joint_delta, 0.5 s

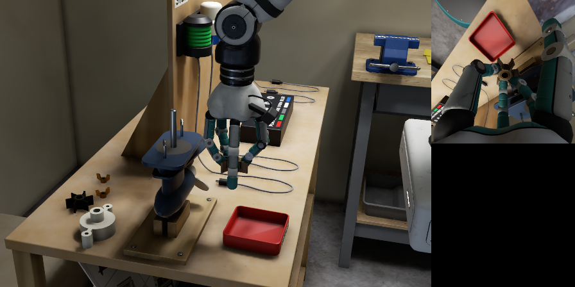R joints -1 10 127 0 43 7, 462 6 164, 0 0 -100, 99 -12 0, 18, tips 0 -20 147, 94 -31 143, 11 15 147, -7 10 147, -94 -30 142. Torso joints 697. Base. Camera 278 882 606, 22 -88 -42, -97 -25 2

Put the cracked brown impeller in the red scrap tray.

R500574590502336497486t500505497i500500500m497496497r503495497l500500500 B500500500
